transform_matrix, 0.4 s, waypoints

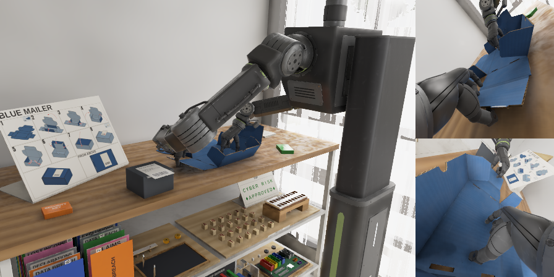R 519 -48 13, 0 0 -100, 18 98 0, 46, tips 13 -1 104, 13 80 104, 5 37 63, -8 34 56, -18 33 50. L 493 232 31, 19 -24 -95, -57 76 -31, 26, tips 15 -13 90, 13 -68 92, 5 -37 62, -8 -34 56, -18 -33 50. Base. Camera -535 964 487, 74 -62 -27, -64 -77 2
right matrix: -0.984 0.177 0.002 0.519 0.177 0.984 -0.002 -0.048 -0.002 -0.001 -1.000 0.013; gripper: 0.046; thumb: 0.013 -0.001 0.104; index: 0.013 0.080 0.104; middle: 0.005 0.037 0.063; ring: -0.008 0.034 0.056; little: -0.018 0.033 0.050
left matrix: -0.797 -0.573 0.190 0.493 -0.604 0.759 -0.244 0.232 -0.004 -0.309 -0.951 0.031; gripper: 0.026; thumb: 0.015 -0.013 0.090; index: 0.013 -0.068 0.092; middle: 0.005 -0.037 0.062; ring: -0.008 -0.034 0.056; little: -0.018 -0.033 0.050
base: 0.000 0.000 0.000

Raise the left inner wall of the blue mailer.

right matrix: -0.985 0.172 -0.004 0.517 0.172 0.985 0.001 -0.048 0.004 0.000 -1.000 -0.001; gripper: 0.032; thumb: 0.012 0.008 0.105; index: 0.014 0.081 0.105; little: -0.017 0.033 0.050
left matrix: -0.841 -0.515 0.163 0.494 -0.540 0.802 -0.254 0.223 0.000 -0.302 -0.953 0.044; gripper: 0.028; thumb: 0.013 -0.011 0.091; index: 0.012 -0.068 0.091; little: -0.018 -0.032 0.050
